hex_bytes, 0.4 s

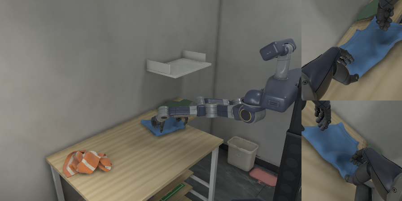R 200 879 1638, -10 99 10, -70 -14 70, 42, tips 15 18 124, 21 75 125, 4 75 125, -12 76 122, -28 78 109. L 38 879 1552, -4 99 13, 27 14 -95, 43, tips 15 -18 124, 21 -76 125, 4 -76 125, -13 -76 122, -27 -78 109. Base. Camera 1735, -1 39 92, 100 3 0

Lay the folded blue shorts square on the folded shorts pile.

8117E890481D7F78148DB8008008008008008008008008008008008008008008007D18588F87D57FF7EB8E4800800800800800800800800800800800800800800800800800800
